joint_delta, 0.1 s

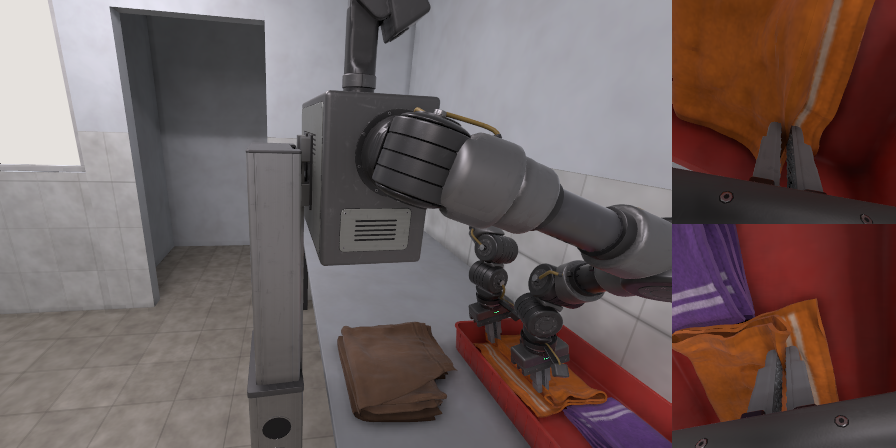R joints 73 15 -122 90 -49 -33 75, 504 -141 59, 29 -1 -96, -96 4 -29, 6. L joints 73 1 -121 79 -52 -28 77, 511 38 59, 29 -1 -96, -96 4 -29, 8. Torso joints 910. Base. Camera -117 -645 638, 19 93 -30, 98 -19 4

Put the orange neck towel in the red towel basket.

R500500500502498499502501 L500501499503501496501498 B500500500
